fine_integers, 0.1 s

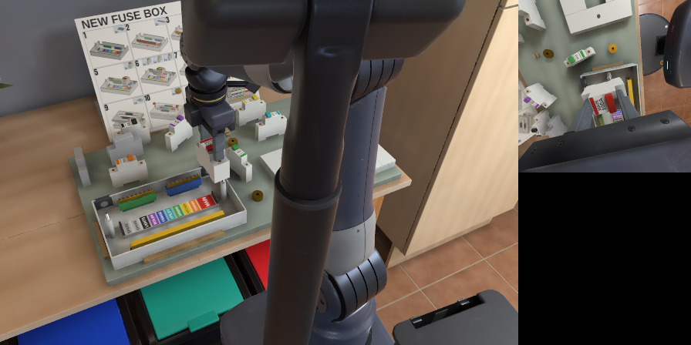R 416 99 169, 1 -1 -100, -98 -18 0, 44. Camera -290 292 806, 66 -28 -70, -36 -93 3
41624,9930,16861,24085,-20067,241,4449

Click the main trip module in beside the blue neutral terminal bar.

40084,12303,13262,23264,-21024,22,3475
